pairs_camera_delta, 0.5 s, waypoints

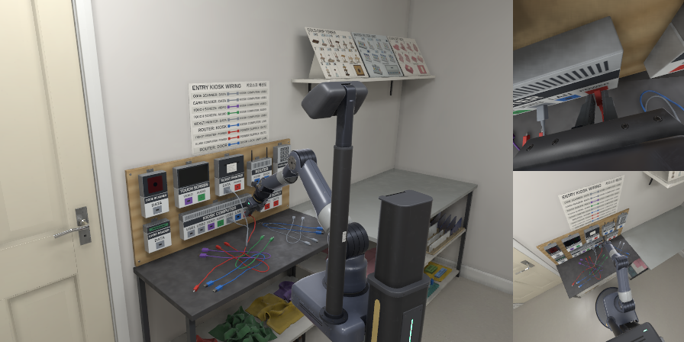R -40 218 1915, -41 66 63, 72 -19 67, 16. Base. Camera 820, 0 -96 -27

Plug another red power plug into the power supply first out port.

position x=+12 y=-2 z=-13 rotation rx=-0.6 ry=+0.3 rz=+0.2 grip=+12 | base forward=+0 left=+0 turn_left=+0.0
